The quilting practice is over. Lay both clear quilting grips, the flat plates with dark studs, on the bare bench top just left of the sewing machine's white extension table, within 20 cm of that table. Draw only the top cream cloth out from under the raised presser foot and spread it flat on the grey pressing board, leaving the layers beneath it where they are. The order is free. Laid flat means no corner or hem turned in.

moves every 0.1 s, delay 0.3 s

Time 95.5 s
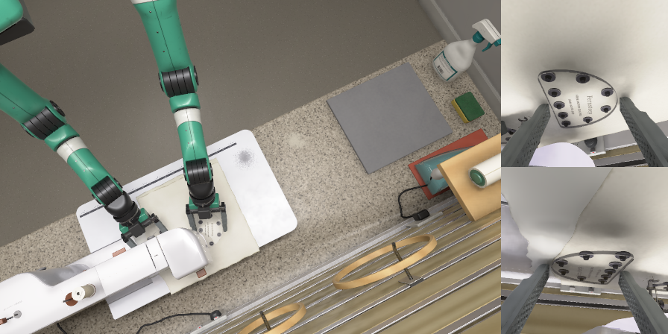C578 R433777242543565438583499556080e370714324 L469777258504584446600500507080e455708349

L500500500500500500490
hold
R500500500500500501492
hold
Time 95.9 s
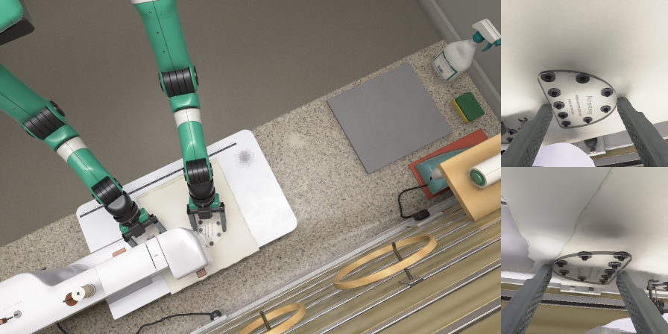C578 R433777242543565438583499556074e370714324 L469777258504584446600500507074e455708348

hold
hold
R499498501 L500498502
R498495503 L500496504
R496492506 L500493506498500500500
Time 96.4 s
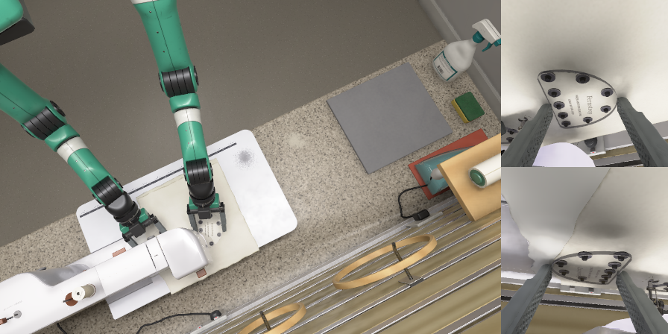C578 R433777242542566438583500556074e370714324 L469777258504584446600500507074e455708348

R495491508 L499491509496500499500
R492491513 L499491516495500499500
R488493518 L498492525494500499500
R482494526 L498494536494500500500
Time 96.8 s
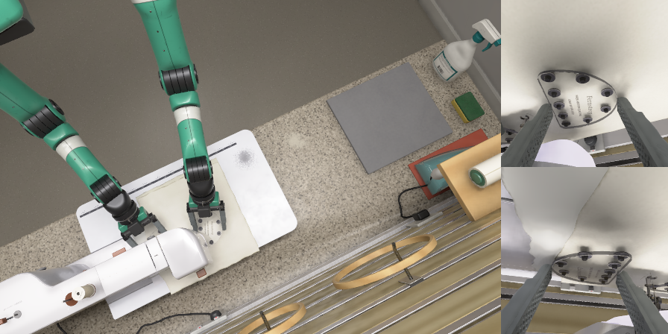C578 R432775243542566438583500556074e369714325 L469775259504583445600500507074e455709350

R478495532 L497495545494500500500
R475495537 L496495551495500500500
R474496538 L496495553495500500500
R477496535 L496496549
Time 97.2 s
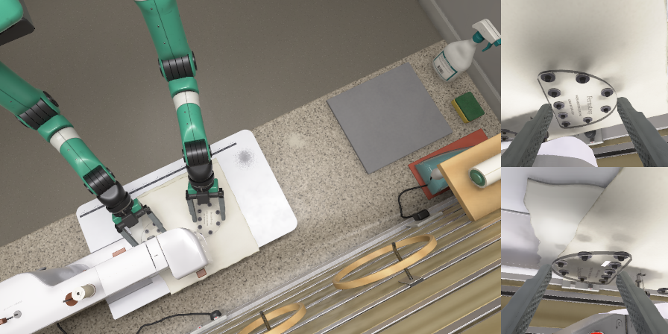C578 R428772249542566438583500556074e364716331 L469773268505579439600500507074e453713361

R480498529 L497498542
R487498518 L498499526
L500499512
R499500502
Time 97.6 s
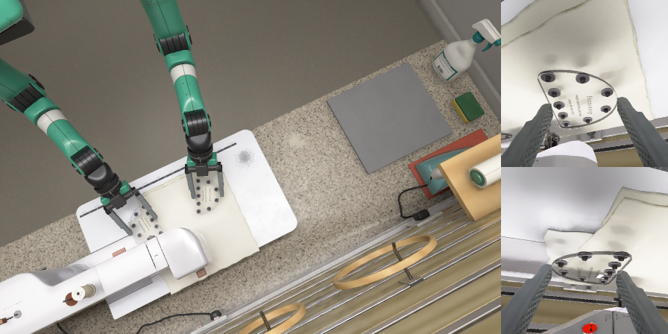C578 R419771262542566438583500556074e354716342 L467771285504576435600500507074e448716381

hold
L500500500
R500500500
B500505500
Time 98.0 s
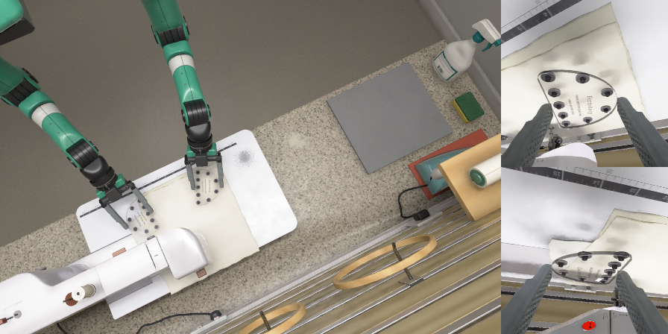C578 R417771265542566438583500556074e350715346 L467771290505576435600500507074e446716387

B500514500
B500526500
B500537500
B500547500
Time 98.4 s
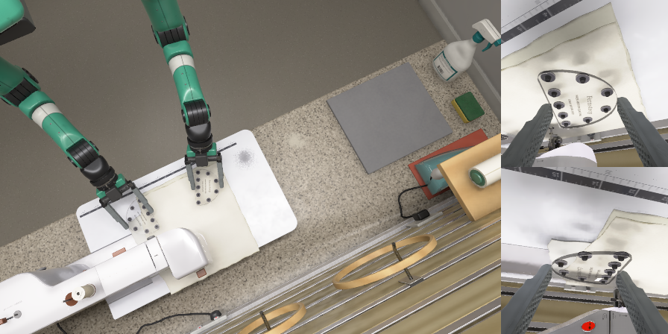C578 R418771265542566438583500556074e350715346 L468771290505576435600500507074e447716387

B500555500
B500562500
B500567499
B500571499
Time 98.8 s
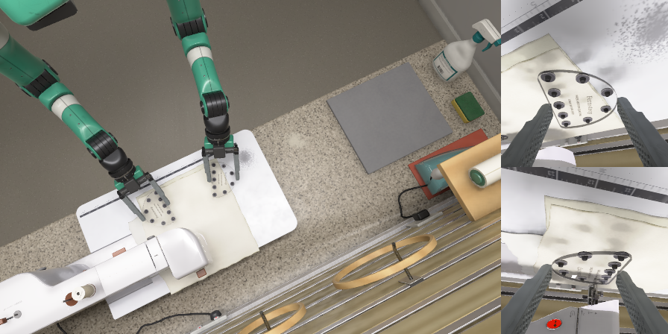C578 R432771272542566438583500556074e362715352 L482771297505576435600500507074e459716393

B500573500
B500573500
B500571500
B500568499
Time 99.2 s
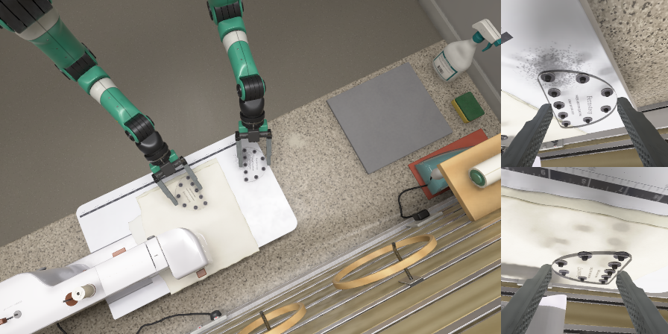C578 R456771285542566438583500556074e386715364 L506771309505576435600500507074e482716405

B500563500
B500557500
B500548500
B500539500
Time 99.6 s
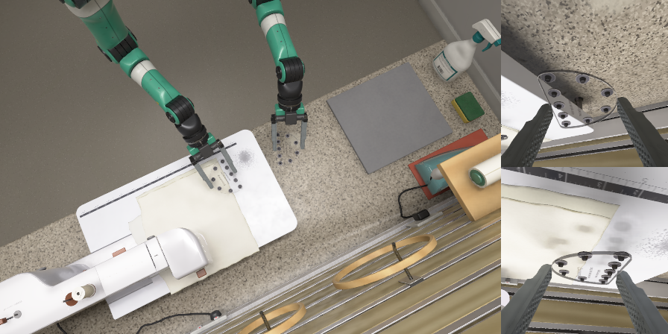C578 R482771297542566438583500556074e412715377 L532771322504576435600500507074e508716418

B500529500
B500518500
hold
hold
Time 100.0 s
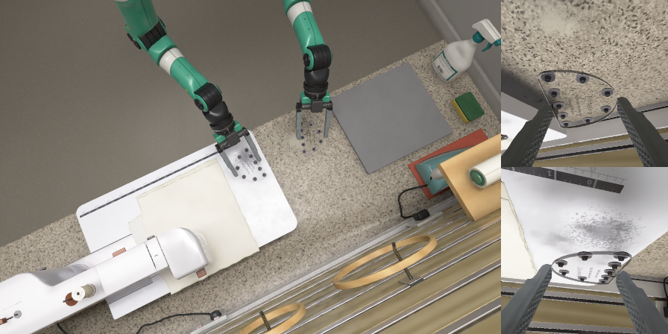C578 R499771306542566438583500556074e430715386 L549771330504576435600500507074e527716427

hold
hold
hold
hold
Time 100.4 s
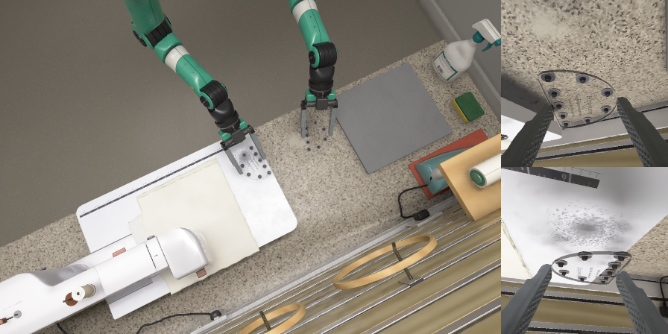C578 R501771307542566438583500556074e434715388 L551771331504576435600500507074e531716429

R511500513500499500500 L500501495500499500500
R523500527500498500500 L500502490500498500500
R534501540 L500505485
R538501545500497500500 L500507484500498500500
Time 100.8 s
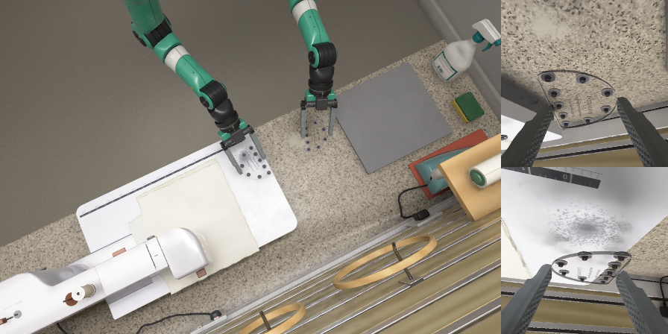C578 R501771307542566438583500556074e434715388 L551771331504576435600500507074e531716429

R539502545 L500509483501498500500
R537502543500497499500 L500510484501498500500
R532502536 L501514484502499500500
R525504529499499499500 L501519485
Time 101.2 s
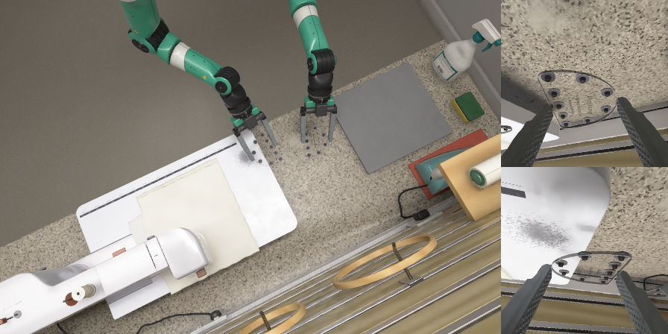C578 R510771317543566438582501557074e432715384 L551772327506576435600500509074e532716425

R517511520500500500500 L501527486504500500500
R512520513501501500500 L501533487505500501500
R508533508502502501500 L501537487506500501500
R507543506502503500500 L501538488506500501500
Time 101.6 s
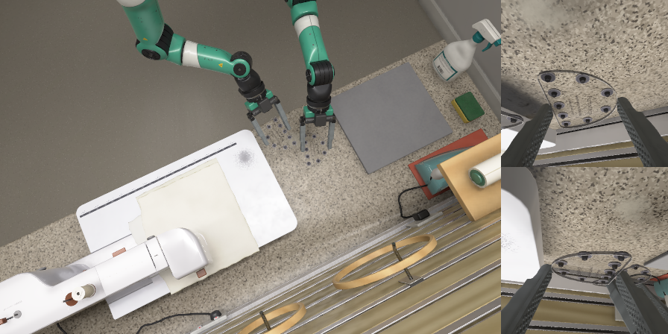C578 R522772331545565438581501559074e436716380 L552778321507577437599500511074e534716419

R505550505501504500500 L501536490506500500500
R503550504501504500500 L501533492505500500500
R502543503 L500526495504500500500
R501534502 L500519498
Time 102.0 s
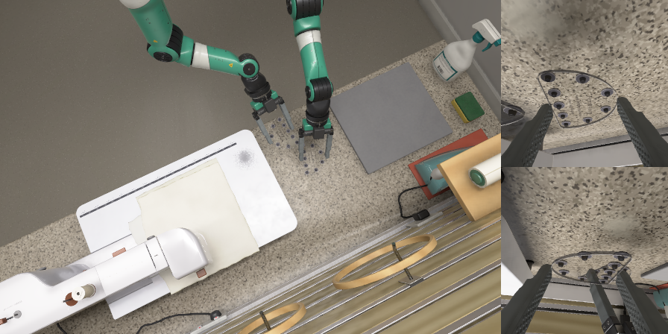C578 R525783334543565437583500556074e443716379 L552790317506581442599500511074e536714408

R500524502 L500512499
R500517501 L500509500
R500511501 L500507500
R499507500
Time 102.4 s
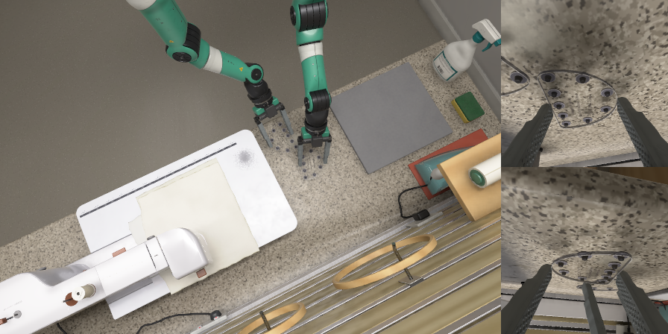C578 R526797335541565436584500554074e455715378 L552799315506584446599500511074e538711397

R499504500500501500500 L500503500
R499502500
hold
hold
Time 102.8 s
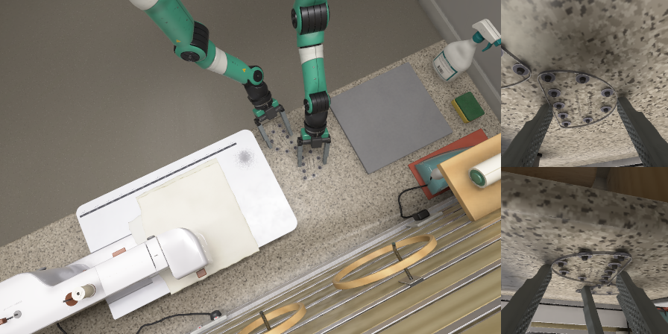C578 R526801335541566437584500554074e461714378 L552801315506584446599500511074e539710395

hold
R501500500500500500510 L500500500500500500510
hold
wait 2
R499499500 L500499500
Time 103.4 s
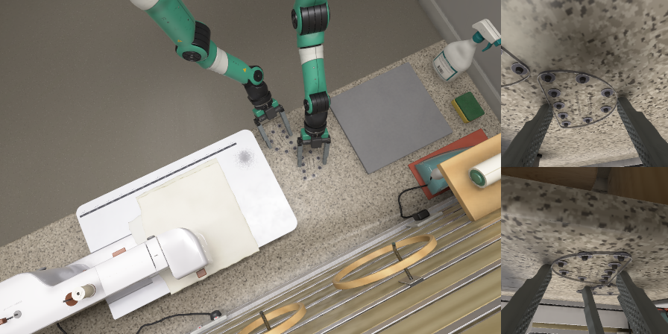C578 R526801335540566436585500553074e462714378 L552801315506584446599500511074e539710394

R499498501 L500497501
R498495502 L500495502
R498491503 L499491504
R497486504 L499487505
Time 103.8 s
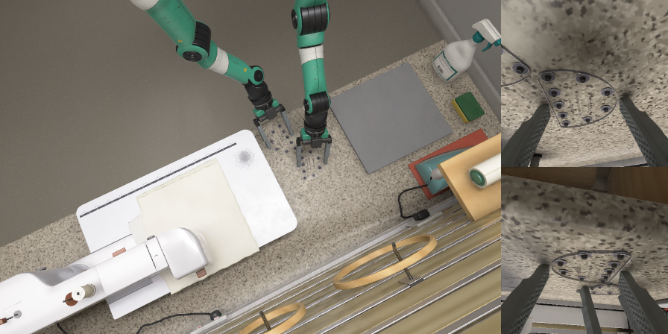C578 R526801335540566436585500553080e462713378 L552801315506584446599500511080e539710394

R497484505 L499484509
R496484506501499501490 L500483514500499500490
R497484507502498502500 L501483524
R498483507504497503477 L501483536500497500477
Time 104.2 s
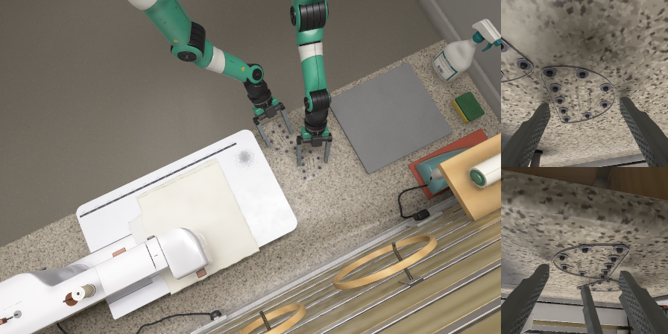C578 R525798336540566436585500553080e458715378 L552799316506584446599500511080e538712398

R498482508505496503500 L502483549500497500500
R498482509505495503478 L503482558500496500483
R498483509504495502500 L504483561500496500500
R499484508502495502492 L504484561500496500491
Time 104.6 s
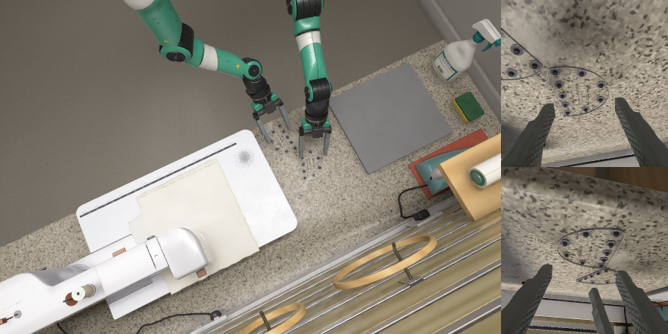C578 R524793338540568438584500555066e450716378 L552793323507584446599500512062e536715410

R499486507500496501500 L504486555500496500500
R499489505499497500500 L503489546500496500500
R499493503 L502493529
hold
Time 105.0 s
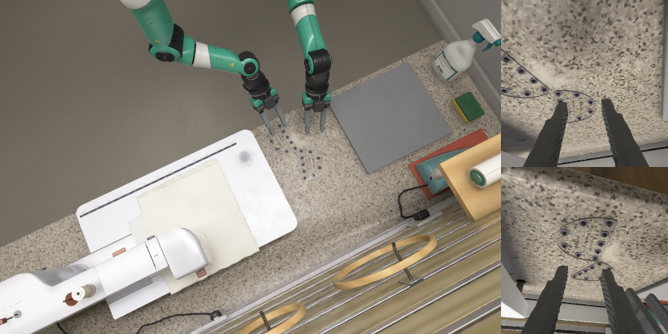C578 R524787341541572445580500559036e443716379 L553787342509584447599500516036e530715430

R500499500500499500500 L501500504
hold
hold
hold
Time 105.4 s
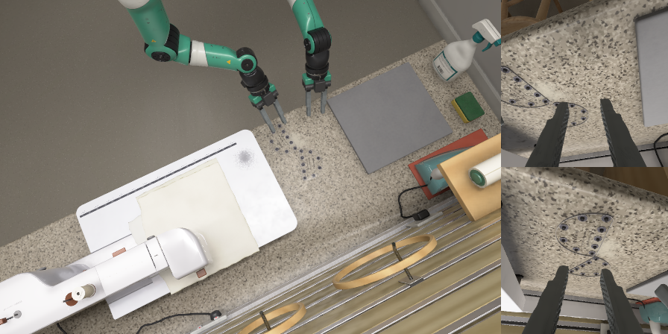C578 R523784342543572445579500562036e441716379 L554784355511584447598500520036e525713441

L500499500
R500496500e501496500 L500496500e500496500
R500490500e501490500 L500490500e500490500
R501481500e500481500 L500481500e500481500
R500473500e499476500 L500473500e500476501
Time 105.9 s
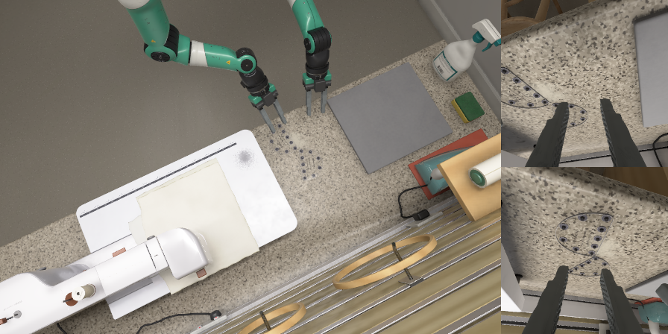C578 R523784342543572446578500562036e441716379 L554784355511584447598500520036e525713441

R500468500e498473500 L500468500e499473502
R500468500e498473500 L500468500e499473501
R500471500e499473500 L500471500e500473501
R500473500e500473500 L500473499e500473500
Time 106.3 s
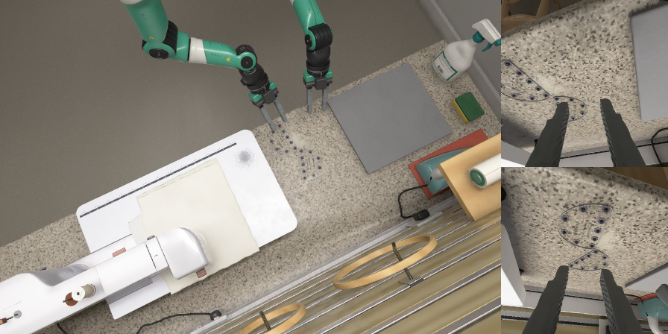C578 R523779342543572446578500562036e441711379 L554779355511584447598500520036e525708441

R500473500e500473500 L500473500e500473500
R500474500e500473500 L500474499e500473500
R500474500e501473500 L500474500e500473500
R500473500e500473500 L500473500e500473500
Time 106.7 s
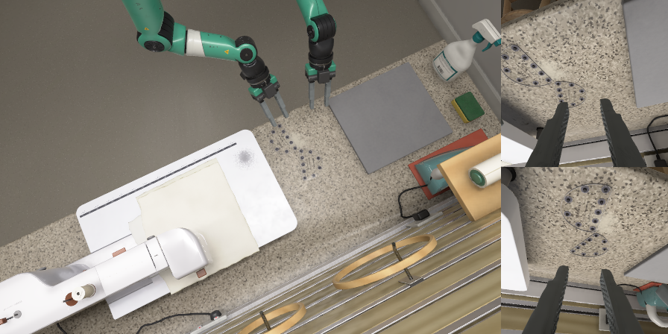C578 R523769342543572446578500562036e440702379 L554769355511584447598500520036e525699441

R500473500e500473500 L500474500e500473500
R500476500e501473500 L500476500e500473500
R500483500e503476500 L500483500e500476499
hold
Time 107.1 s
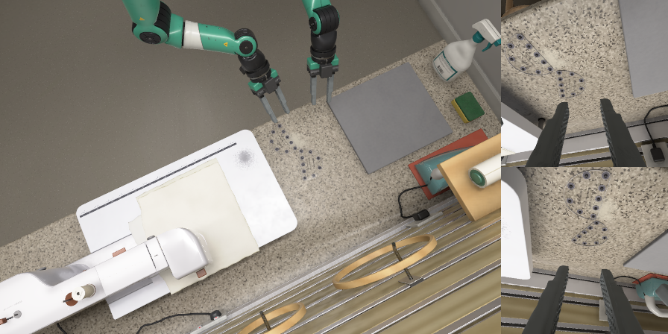C578 R523759342543572446578500562036e440693379 L554759355511584447598500520036e525690441

R500497500
hold
hold
hold
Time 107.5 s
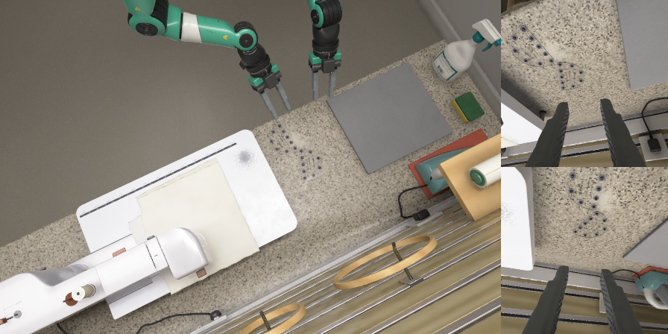C578 R523753342543572446578500562036e441685379 L554753355511584447598500520036e525682441

B500498500
B500492500
B500482500
B500469500
B500456500
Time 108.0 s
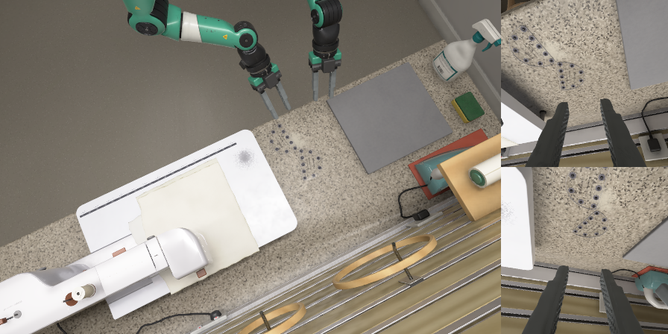C578 R523753342543572446578500562036e441685379 L554753355511584447598500520036e525682441

B500446499
B500438499
B500433499
B500430500
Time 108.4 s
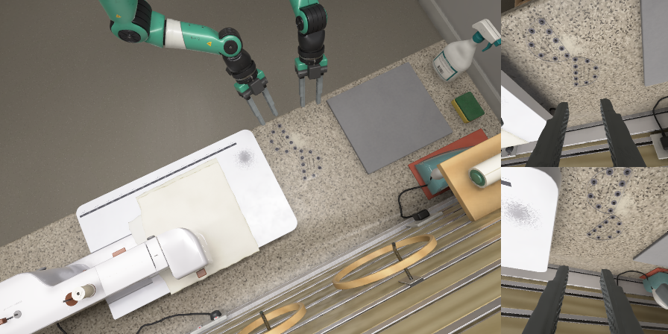C578 R511753336543572446578500562036e431685374 L542753349511584447598500520036e515682436

B500430500
B500433500
B500438499
B500445499
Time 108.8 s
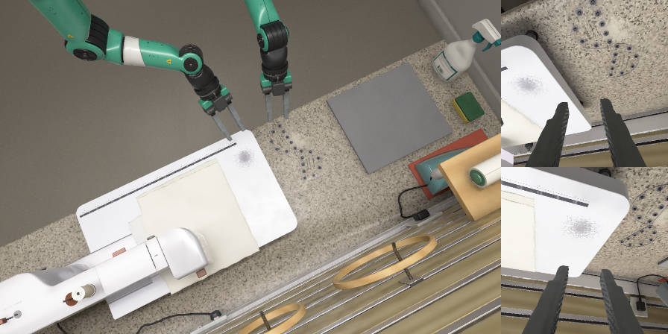C578 R486753324543572446578500562036e407685362 L517753336511584447598500520036e491682424

B500454499
B500465500
B500478500
B500490500
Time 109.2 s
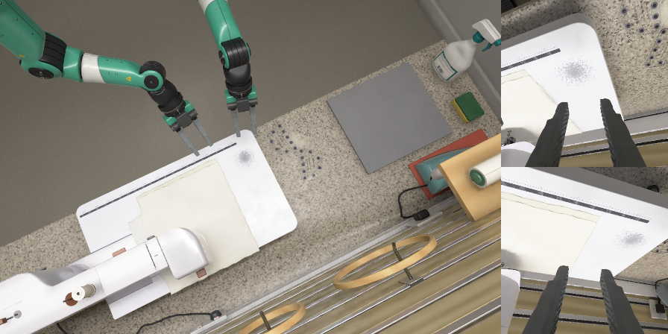C578 R464753313543572445578500562036e384685351 L495753325510584447598500519036e469682413

hold
hold
hold
hold
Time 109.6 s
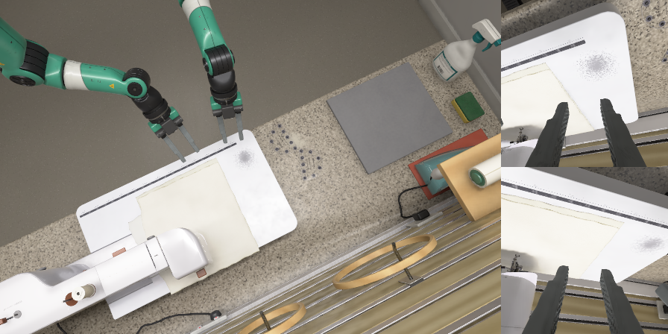C578 R457753310543572446578500562036e375685346 L487753322511584447598500519036e459682408

hold
R490503492501500501500 L495503496
R478507483503501502500 L490507492501499500500
R466512473505501504500 L484511487501498500500
R459514467506501504500 L481514484501497500500
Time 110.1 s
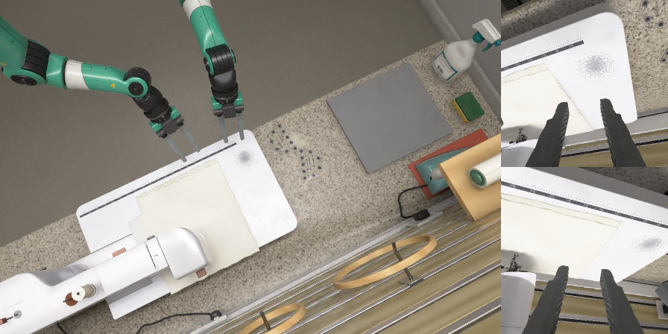C578 R457753310543572446578500562036e375685347 L488753322511584447598500519036e459682409

R455515464506501505500 L479515483502497501500
R452515462506501505500 L477516482502497501500
R451516462506502505500 L477516482502497501500
R453516462506502505500 L477516482501497500500
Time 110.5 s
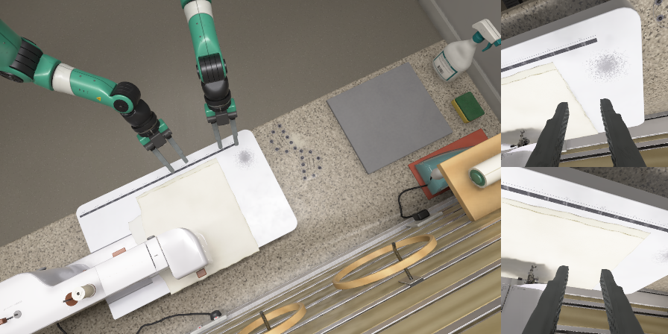C578 R446757301539577450579500561036e370684348 L483757318512585448598500522036e463683406

R455515464506501505500 L478515483501497501500
R459514467505501505500 L480513485501497501500
R465511472505501504500 L484511487
R472509478 L487509490501499500500
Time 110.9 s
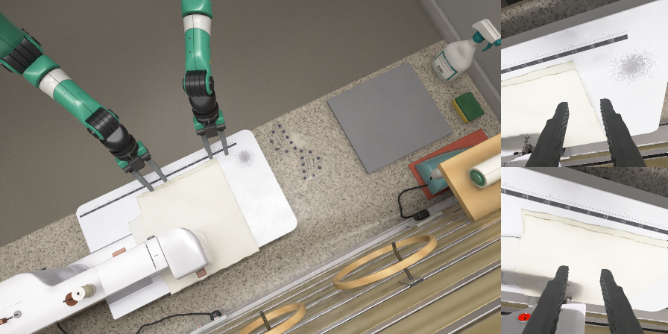C578 R432761290535582454580499560036e369684353 L476761313513586450597500525036e467684399

R483506487502501502500
R492503494501500502500
L499501500
hold
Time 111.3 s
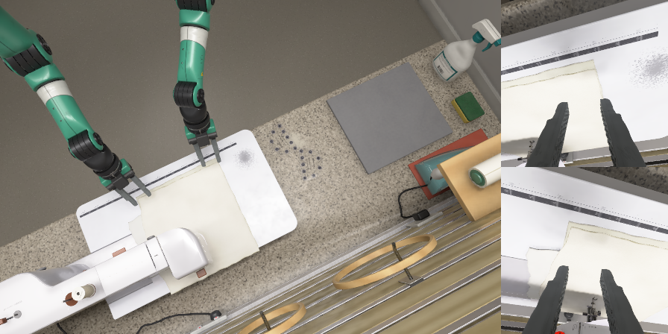C578 R419766279531586459580499559036e374684352 L470766307514586451596500528036e467685392

hold
R493506483 L503506488
R486513466 L506512476
R480518449 L508517464
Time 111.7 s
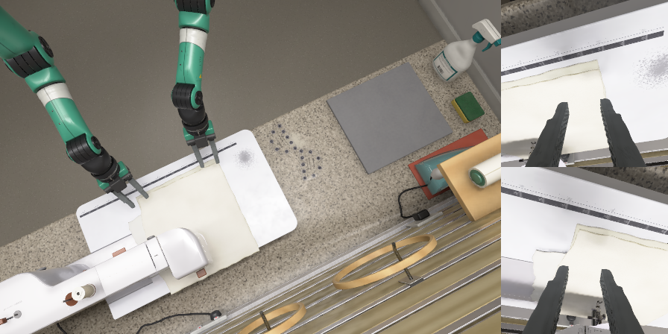C578 R418766278530587460580500559036e375684351 L469766307514586452596500528036e467685391

R479520446 L508518462
R481519455 L507517469
R485516466 L505515476
R490512481 L503512486
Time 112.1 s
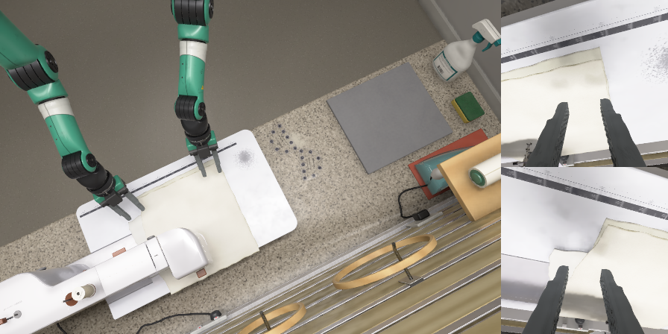C578 R414770267530587460580500560036e378684343 L471770299514586451596500528036e466684383

R495509492 L501510494
R498507498 L500507499
R500506500 L500506500
R500505500 L500504500
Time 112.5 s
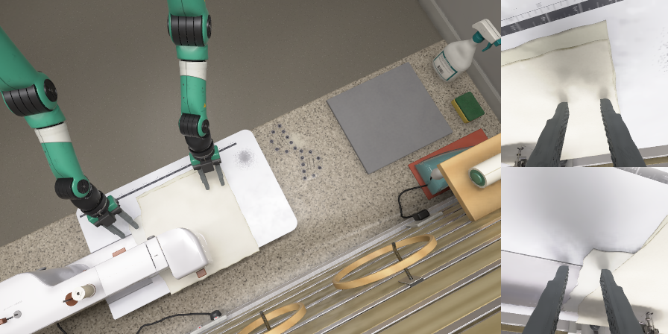C578 R409776256530587460580500560036e381682327 L473775291514586451596500528036e466681368

L500503500
R500502500
hold
hold
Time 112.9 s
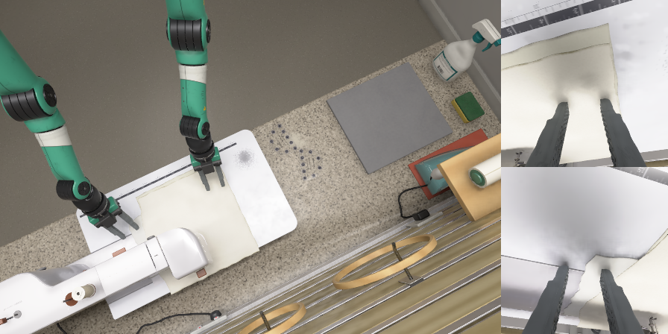C578 R409777256530587460580500559036e382681323 L473777291514586452596500528036e466680364

hold
L501501501501500500490
L502501501501500500490
L503501502501500500490
L505501502500500500490
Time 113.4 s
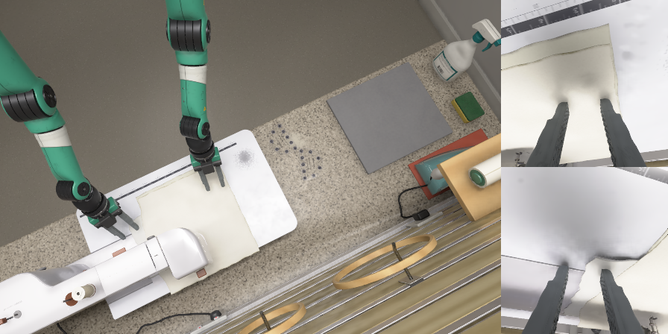C578 R409777256530587460580500559036e382681323 L473777291514586451596500528036e466680363

L506501503500499500490
L507501503500499500490
L507501504500500500490
L507501504501500500492
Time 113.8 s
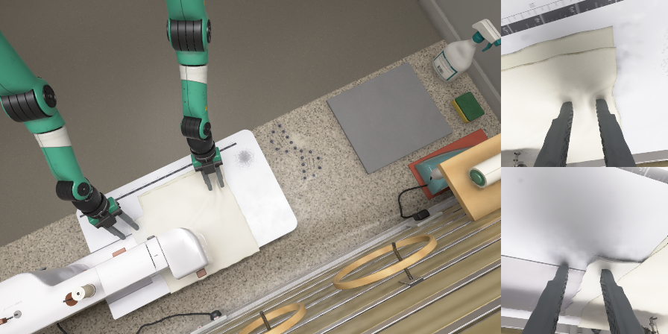C578 R409777256530587460580499559036e382681323 L473777291514586452596500528026e466680364

L506501504501500500495
L505501503
L504501502
hold
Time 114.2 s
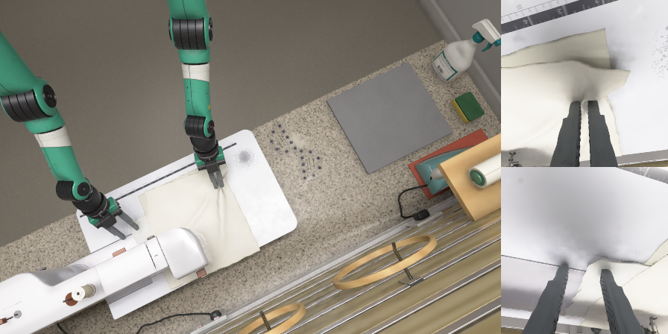C578 R409777256530587460580499559036e382681323 L475777292514586452596500528002e467680365

hold
hold
L500497500
L500493500
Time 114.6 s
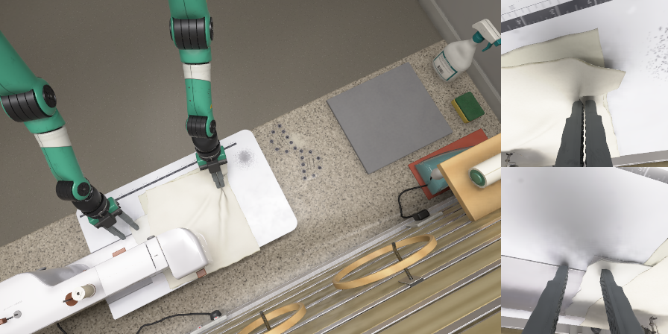C578 R409777256530587460580500559036e382681323 L476777292514587452596500528002e467680365

L502486501
L504481504
L508477507
L510476511
L512479513
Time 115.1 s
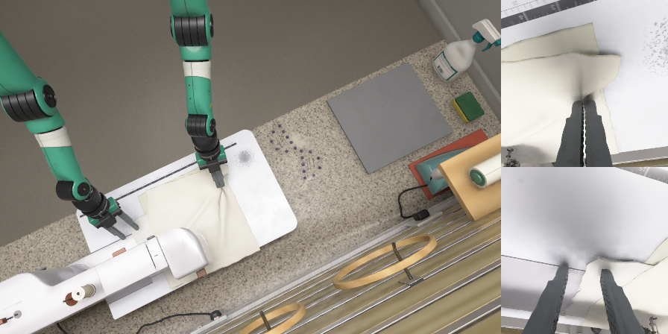C578 R409777256530587460580500559036e382681323 L477775292514587452596500528002e467681367

L513484515
L514488518
L514490520
L514492521
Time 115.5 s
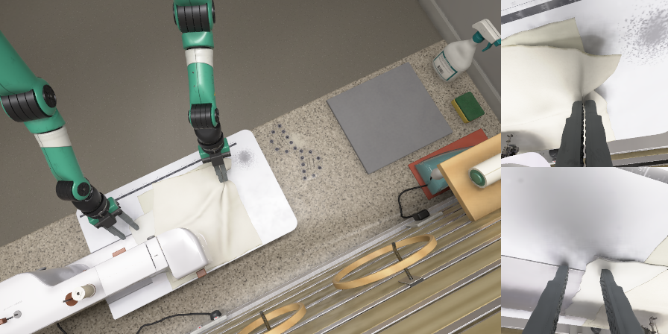C578 R409777256530587460580499560036e382681323 L480767296514587452596500528002e468683377

L514493520
L512495518
L510496515
L506498510
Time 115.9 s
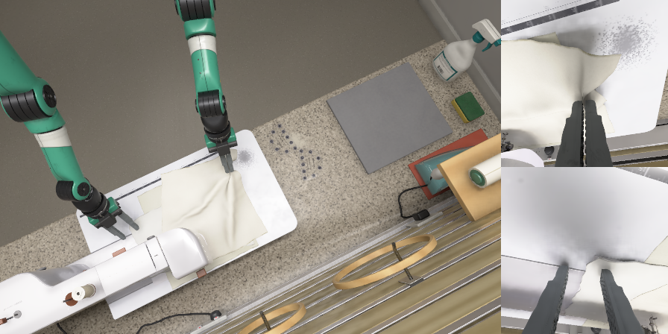C578 R409777256530587460580499560036e382681323 L485763302514587452596500528002e467684386

hold
hold
hold
hold
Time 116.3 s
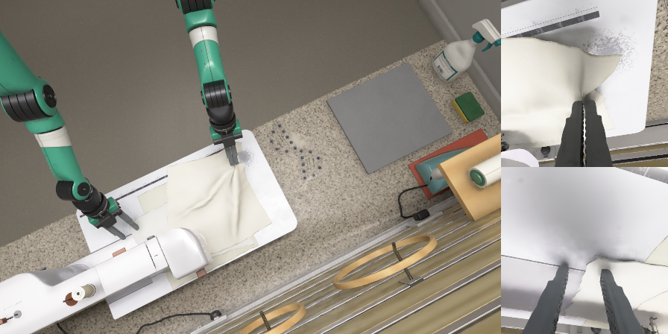C578 R409777256530587460580500559036e382681323 L487762307514587452596500528002e467685391

hold
hold
L501501501
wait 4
R501495502
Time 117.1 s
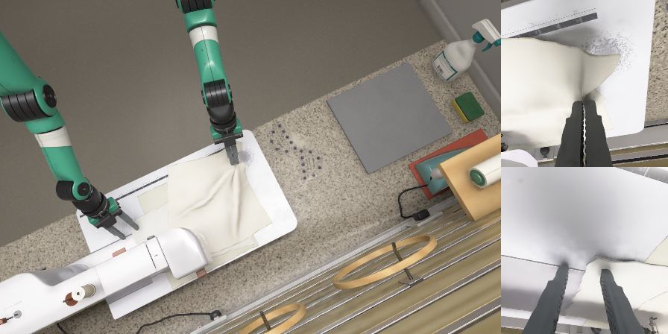C578 R409777256530587460580500559036e382681323 L488762307514587452596500528002e467685391

R501488504
R502483506
R502483509
R505487513
R509492519
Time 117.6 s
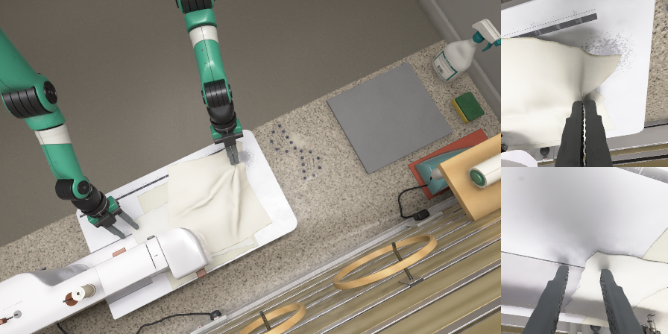C578 R409775257530587460580500559036e381681325 L488762307514587452596500528002e467685391

R515495527499499499500
R521496534499498499500
R526497542499497499500
R530497547499497499500
